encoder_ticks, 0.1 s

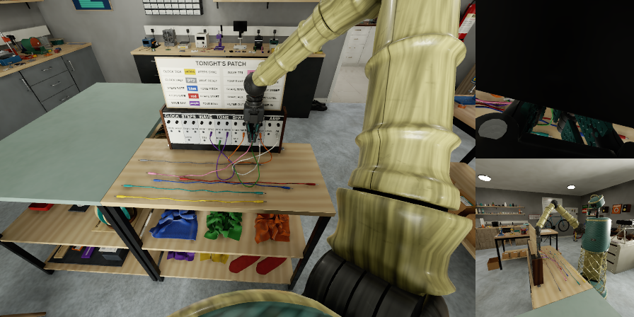R joints 152 37 -8 103 -39 -47 42, 670 -547 122, 0 0 -100, -64 -77 0, 8. Torso joints 624. Base. Head -37 40. Camera 118 -52 622, 61 -46 -65, -60 -80 0
3776,2469,1961,3216,1604,1513,2527,8,624,0,0,2048,1627,2508

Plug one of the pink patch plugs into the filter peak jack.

3769,2471,1964,3205,1605,1510,2521,6,624,0,0,2048,1628,2508
